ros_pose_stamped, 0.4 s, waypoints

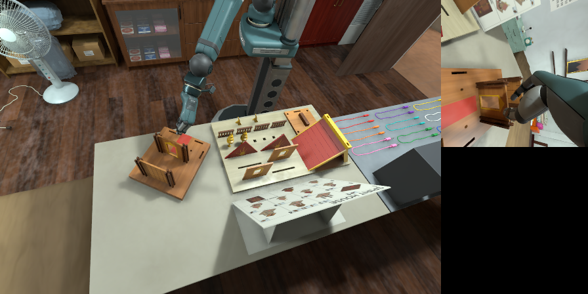R 451 636 986, 50 3 -86, -5 100 0, 12, tips 15 28 124, 15 66 125, 6 43 74. Base. Camera 368 1110 1588, -10 -54 -84, -100 6 8
pose: {position: {x: 0.4508, y: 0.6362, z: 0.9859}, orientation: {x: -0.026, y: 0.965, z: 0.007, w: 0.260}}
gripper: {position: 0.0116}
thumb: {thumb_x: 0.0153, thumb_y: 0.0277, thumb_z: 0.1241}
index: {index_x: 0.0153, index_y: 0.0656, index_z: 0.1253}
middle: {middle_x: 0.0058, middle_y: 0.0430, middle_z: 0.0744}
base: {forward: 0.0000, left: 0.0000, turn_left: 0.000}

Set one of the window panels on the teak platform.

pose: {position: {x: 0.4508, y: 0.6367, z: 0.9862}, orientation: {x: -0.025, y: 0.966, z: 0.007, w: 0.259}}
gripper: {position: 0.0114}
thumb: {thumb_x: 0.0153, thumb_y: 0.0271, thumb_z: 0.1243}
index: {index_x: 0.0152, index_y: 0.0651, index_z: 0.1252}
middle: {middle_x: 0.0057, middle_y: 0.0431, middle_z: 0.0746}
base: {forward: -0.0052, left: 0.0000, turn_left: 0.007}
